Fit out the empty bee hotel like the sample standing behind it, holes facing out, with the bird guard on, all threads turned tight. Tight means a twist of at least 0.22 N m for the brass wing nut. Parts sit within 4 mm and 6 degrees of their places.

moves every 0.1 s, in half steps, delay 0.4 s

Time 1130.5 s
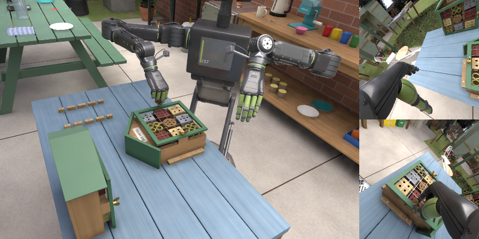C537 R491659493494600504564506424002t515534625i516558625m506544568r490541561l478540555e429608566 L565626442500600500528500596096t515512623i521394624m504394625r487393622l472396602e647597480

hold
R500498503497500498500
R499496504495500494500
hold
R500498503497500498500
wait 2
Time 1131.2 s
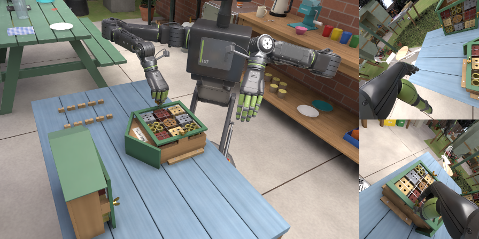C537 R491659493495600503564506424002t515534625i516558625m506544568r490541561l478540555e429609567 L565626442500600500528500596096t515512623i521394624m504394625r487393622l472396602e647597480

hold
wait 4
R500506500500500497500t501504499
R500512500
R500514503
R500510503
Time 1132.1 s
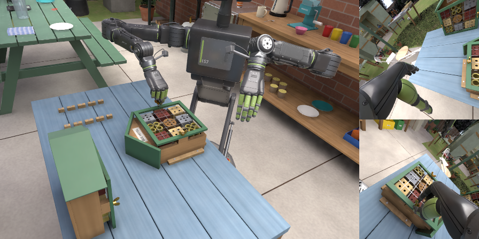C537 R491659493497600501564502423002t515534625i516558625m506544568r490541561l478540555e428609569 L565626443500600500528500596096t515512623i521394624m504394625r487393622l472396602e647597480

R502504501
R502500501
hold
hold
R500498503t500502499i500498499
